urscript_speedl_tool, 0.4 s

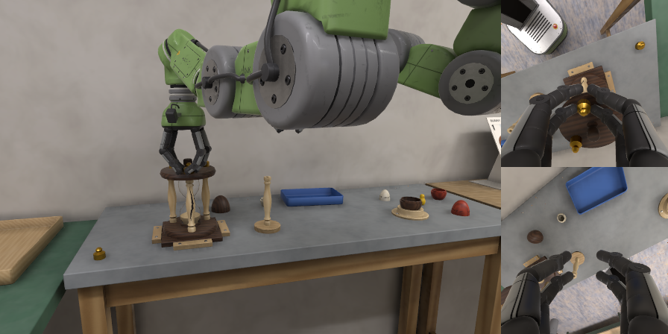R 109 72 918, 0 100 0, 96 0 -29, 37, tips 18 -27 147, 18 26 147, -18 26 147, -18 -26 147. L -149 149 737, 0 100 0, -99 0 13, 5, tips 18 11 144, 18 -10 144, -18 -18 147, -18 17 146. Base. Camera 334, 0 20 98, 100 1 0

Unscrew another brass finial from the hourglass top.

speedl(in_tool([0.000, 0.000, 0.000, 0.00, 0.00, 0.00]), a=5) # right
rq_move(180) # right
set_thumb([0.000, 0.000, 0.000]) # right
set_index([0.000, 0.000, 0.000]) # right
set_middle([0.000, 0.000, 0.000]) # right
set_ring([0.000, 0.000, 0.000]) # right
speedl(in_tool([-0.013, -0.033, 0.000, 0.01, -0.01, -2.18]), a=5) # left
rq_move(255) # left
set_thumb([0.000, -0.003, -0.001]) # left
set_index([0.000, 0.006, -0.003]) # left
set_middle([0.000, 0.004, -0.002]) # left
set_ring([0.000, -0.004, -0.002]) # left
set_base([0.000, 0.000, 0.000])
